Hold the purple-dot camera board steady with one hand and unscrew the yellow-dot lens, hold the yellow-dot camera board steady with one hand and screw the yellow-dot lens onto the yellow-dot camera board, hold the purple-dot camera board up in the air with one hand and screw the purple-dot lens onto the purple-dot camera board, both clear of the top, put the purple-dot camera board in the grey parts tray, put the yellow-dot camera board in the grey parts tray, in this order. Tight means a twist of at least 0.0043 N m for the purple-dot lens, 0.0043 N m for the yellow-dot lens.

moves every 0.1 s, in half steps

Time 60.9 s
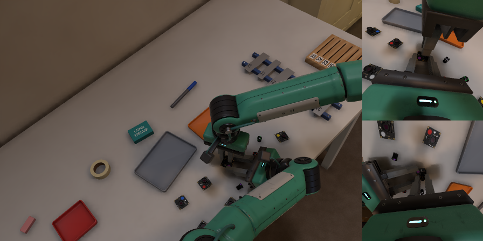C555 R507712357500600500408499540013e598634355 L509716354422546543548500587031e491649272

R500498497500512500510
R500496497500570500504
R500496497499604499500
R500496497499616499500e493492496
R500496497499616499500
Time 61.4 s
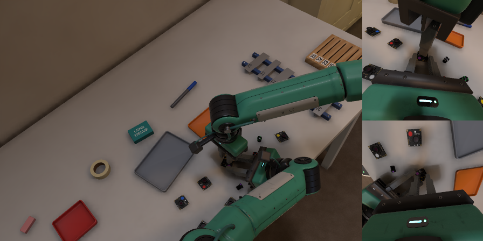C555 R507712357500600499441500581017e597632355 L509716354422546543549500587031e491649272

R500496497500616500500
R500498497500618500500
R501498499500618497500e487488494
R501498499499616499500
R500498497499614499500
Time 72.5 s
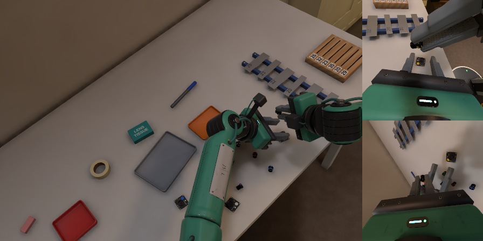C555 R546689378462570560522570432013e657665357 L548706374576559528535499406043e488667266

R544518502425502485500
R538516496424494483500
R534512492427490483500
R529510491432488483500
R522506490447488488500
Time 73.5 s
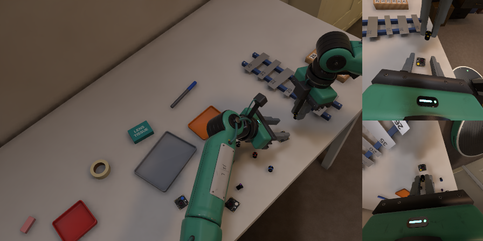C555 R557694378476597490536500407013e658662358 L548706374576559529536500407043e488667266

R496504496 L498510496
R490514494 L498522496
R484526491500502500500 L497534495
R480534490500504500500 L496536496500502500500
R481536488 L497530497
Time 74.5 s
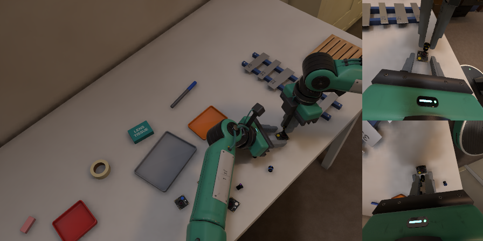C555 R551707375476597491535500406013e654667357 L547717374576559528535500406043e491672266

R497504497
hold
hold
hold
L500498497500500500480
hold
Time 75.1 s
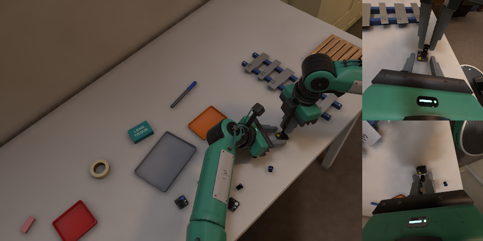C555 R551707375476597491535500406013e653667357 L547717374576559528535500406031e491672266

hold
hold
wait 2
R503500497503500500500
R503506497504500498500
R504512496504500496500
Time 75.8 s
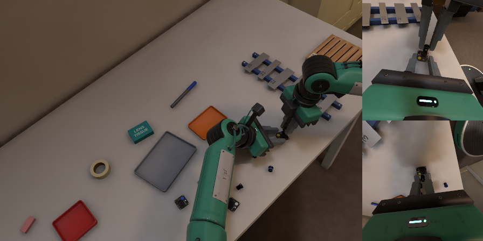C555 R551709375477597493535501406013e654667357 L547717374576559528535500406031e491672266

R503516497502502494500
R503514497504502496500
R501510499503500497500
R500506497
R500506497
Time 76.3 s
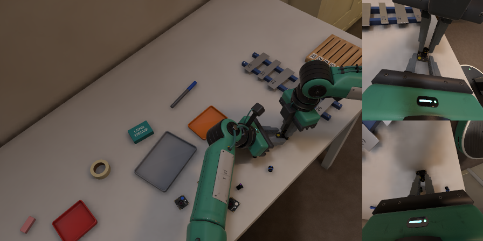C555 R551712375480598494534502406013e653668357 L547717374576559528535500406031e491672266

hold
R500500497500502500500
R500498497500516500500
R500498497500530500500
R501498496501536501500
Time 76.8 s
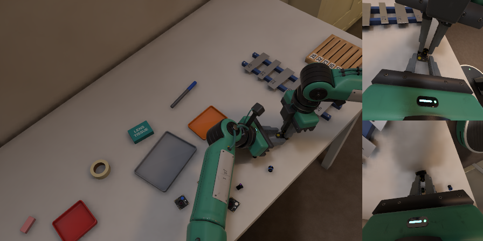C555 R551712375479598497520502402013e654669357 L547717374576559528535500406031e491672267

R501498496501538501500
R501498496500538500500
R500498497499538501500
R500498497499538501500
R500498497500538500500
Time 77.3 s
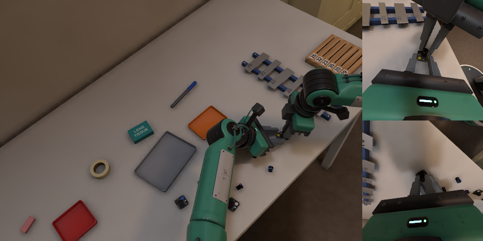C555 R552712374478597505486502401013e655670356 L547717374576559528535500406031e491672267

R500498497500538500500
R500498497500536500500
R500498497500522500500e496498502
R500498497500508500500
hold
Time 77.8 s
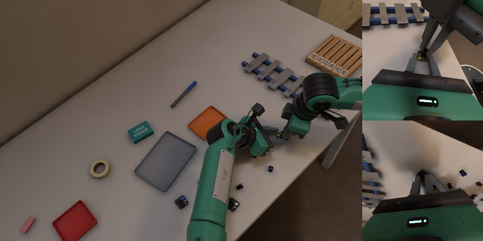C555 R551712374479597509466501406013e655670356 L547717374576559528535500406031e491672267

hold
R500498497500500500505
hold
hold
hold
R499498499497500489500
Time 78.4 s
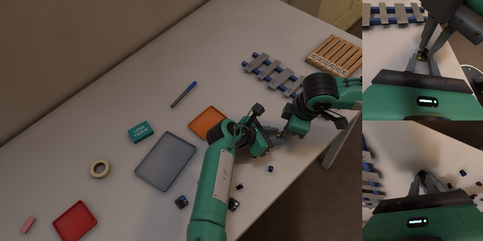C555 R551712374479597509466501406018e655670356 L547717374576559528535500406031e491672267

R497496500490500467500
R494492500489500461500
R494494498493500475500
hold
R503496497 L503498497500500500500
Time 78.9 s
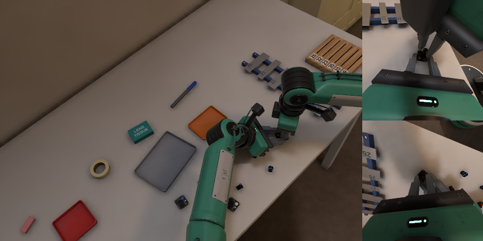C555 R551712375500600502466502406018e642668358 L547717374576559528535500406031e491672267

L501498496
hold
hold
hold
R500498497500454500500
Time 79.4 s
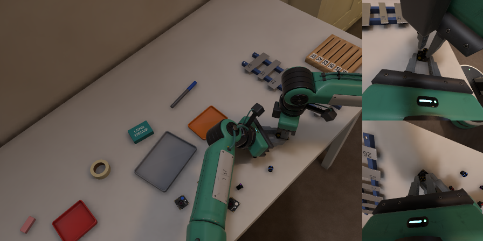C555 R551712375500600502469502405018e642668358 L547717374576558528535500406031e491672266

R500496497501408499500
R500496497501388499500
R500496497500386497500
R500496497500386497500e498480506
R500496497501386499500
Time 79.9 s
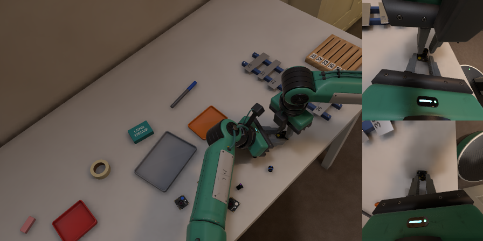C555 R551712375500600502556502417018e643665359 L547717374576559528535500406031e491672266

R500498497501386499500
R500498497500386497500
R500500497500386497500
R498500496501386499500
R500498497501386499500e496482504
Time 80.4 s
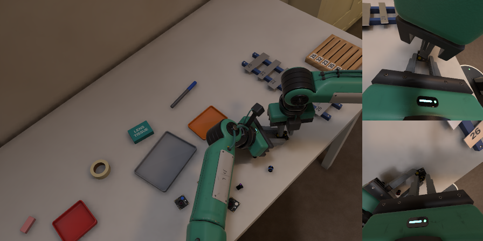C555 R551712374500600502600500506018e643662360 L547717374576559528535500406031e491672266

R500498497501394499500
R500498497501432499500
R500498497500482500497
R500498497500546500496
R500498497499594501500
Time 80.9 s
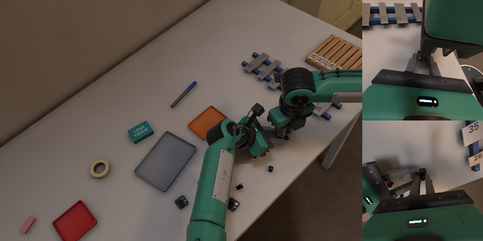C555 R551712374500600503594499533014e643660360 L547717374576559528535500406031e491672266

R500498497500618503497
R500498497500624503500
R500498497500622503496e494512498
R500498497500622503509
R500498497500622503500
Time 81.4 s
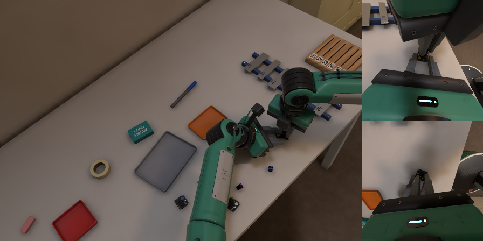C555 R551712374499600503572503430013e643663360 L547717374576559528535500406031e491672266

R500498497499622501500
R500498497499624501500
R500498497500624503500e494510498
R500498497500622503500
R500498497500622503500
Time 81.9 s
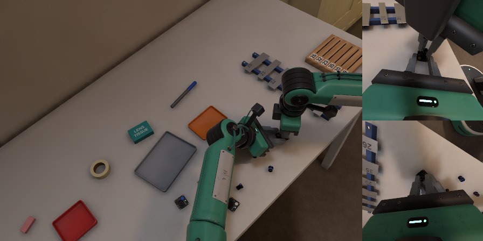C555 R551712374499600503469502405013e643667359 L547717374576559528535500406031e491672266

R500498497500622503500
R500498497500622503500
R500498497500622503500
R500498497499616501500
R500498497499574501500e494508498
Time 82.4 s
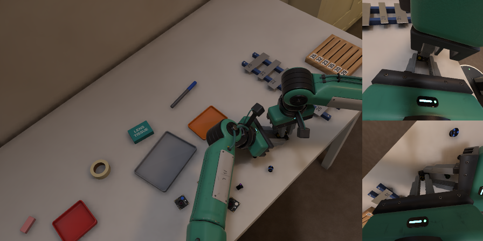C555 R551712374500600502402500481013e641673357 L547717374576559528535500406031e491672266

R500498497500520500510
R500496497500454500504
R500496497501406499500
R500496497501382499497
R500496497500378497500
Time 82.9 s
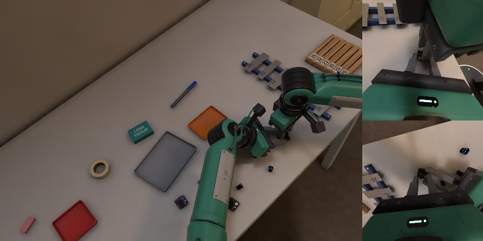C555 R550712375499600503424501435023e642671358 L548717373576558527534499406031e491672266

R502498494498376496500
R502498494498376496497e502478507
R501498499500376497500
R501496499500378497500
R500496497500378497500
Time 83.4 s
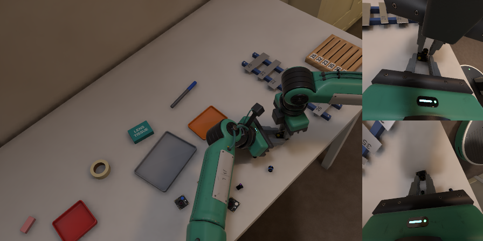C555 R551712374500600502536502407017e643666359 L547717374576559528535500406031e491672266

R500498497501376499500
R500500497501378499500e499482504
R500498497501378499500
R500496497500378497500
R500500497500378497500
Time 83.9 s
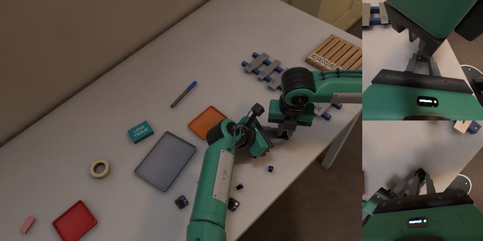C555 R551712374500600502600500490017e643662360 L547717374576559528535500406031e491672266

R499498499501376499500
R500498497501386499500
R500498497501426499500e497488503
R500498497500478500497
R503498497500544500500
